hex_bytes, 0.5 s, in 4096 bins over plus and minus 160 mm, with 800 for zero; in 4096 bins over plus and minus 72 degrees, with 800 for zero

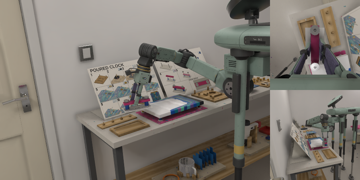R -33 409 1298, -32 94 -9, -27 0 96, 23. Base. Camera 539, -2 26 96, 100 9 0

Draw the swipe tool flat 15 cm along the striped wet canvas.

95D6E4AE88827FD694FFF800800800
